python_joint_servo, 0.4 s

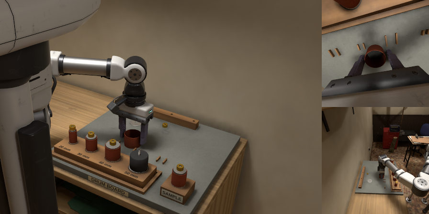R joints -59 87 94 120 94 88 120, 662 -4 852, 0 0 -100, 1 100 0, 63. Torso joints 629. Base. Camera -163 -486 1455, 80 38 -46, 46 -89 7
arm.servo_j([-1.037, 1.520, 1.634, 2.089, 1.649, 1.540, 2.096])
arm.gripper.move(0.063)
torso.move(0.629)
base.move(0.000, 0.000, 0.000)

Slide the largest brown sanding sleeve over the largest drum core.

arm.gripper.move(0.060)
